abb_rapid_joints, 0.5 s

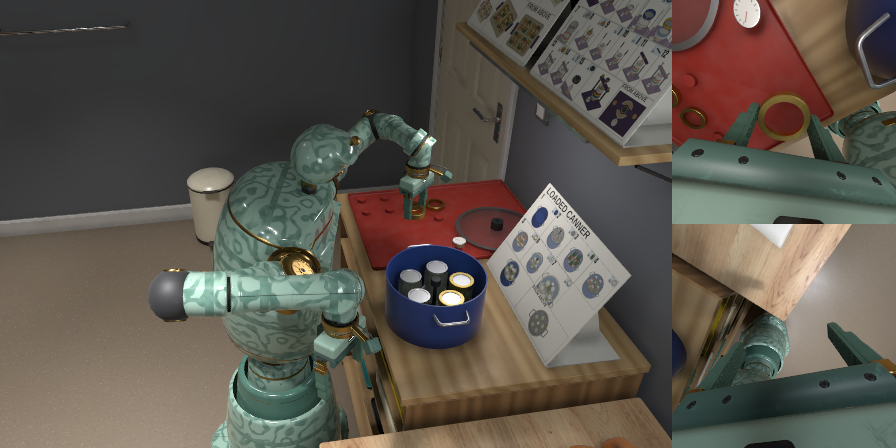R joints 65 137 -37 141 -86 101 -168, 229 -419 196, 0 0 -100, -48 -88 0, 110. L joints 121 66 -88 132 151 -124 77, 380 268 159, -1 1 -100, -55 -83 -1, 63. Torso joints 230. Base. Camera 319 -1267 1100, -9 83 -54, 99 10 -1
T_ROB_R: MoveAbsJ [65.5,136.5,-37.2,140.8,-86.5,101.3,-167.8], vmax, fine, tool0;
T_ROB_R: g_MoveTo 110.0;
T_ROB_L: MoveAbsJ [120.5,66.2,-87.8,131.8,150.9,-123.8,76.8], vmax, fine, tool0;
T_ROB_L: g_MoveTo 63.4;
Set_torso [230.1];
Set_base [0.0,0.0,0.0];

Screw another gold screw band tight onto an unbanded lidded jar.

T_ROB_R: MoveAbsJ [65.6,136.6,-37.4,140.8,-86.4,101.3,-167.8], vmax, fine, tool0;
T_ROB_L: MoveAbsJ [127.8,38.4,-93.3,125.2,147.9,-108.0,114.2], vmax, fine, tool0;
T_ROB_L: g_MoveTo 53.4;
Set_base [0.1,-0.1,0.0];
